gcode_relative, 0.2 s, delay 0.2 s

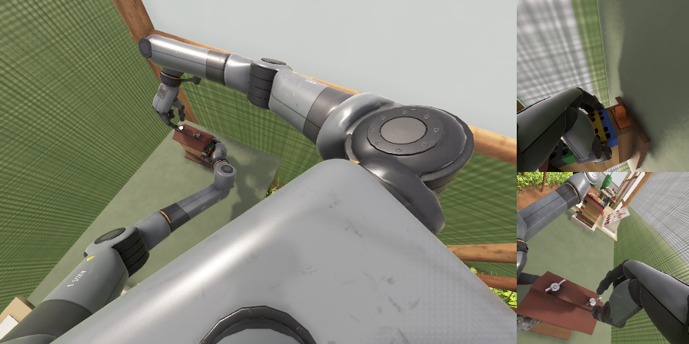R 646 -33 211, 1 0 -100, -29 96 0, 10, tips 17 27 123, 25 64 125, 6 44 74, -13 40 66. L 562 -81 57, 77 45 -46, -51 86 -1, 50, tips 6 -12 122, 26 -77 125, 6 -80 124, -15 -79 121. Base. Camera 98 -33 727, 35 -24 -91, -57 -83 0

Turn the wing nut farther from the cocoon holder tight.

T1 G91 G1 X0.0 Y0.0 Z-2.8 A0.0 B0.0 C0.0 S11.0
T1 M100 (thumb) 0.0 2.6 0.0
T1 M100 (index) 0.1 -1.6 0.0
T2 G91 G1 X0.0 Y0.0 Z0.0 A0.0 B0.0 C0.0 S35.7
